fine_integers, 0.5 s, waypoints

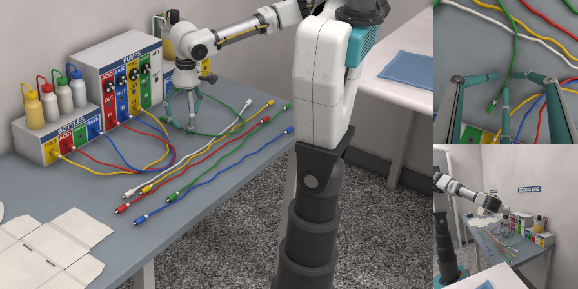R 513 -303 796, 0 0 -100, 23 97 0, 32, tips 0 -22 199, 19 11 199, -20 11 200. Base. Camera -275 1092 1795, 37 -75 -55, -89 -46 3
51350,-30345,79621,-3570,-31195,-24,3204,0,-2247,19941,1909,1093,19937,-1971,1143,19955,0,0,0

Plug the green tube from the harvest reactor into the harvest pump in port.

53124,-30515,81623,-3567,-31192,-21,3170,0,-2254,19938,1909,1122,19934,-1932,1074,19951,3,8,0
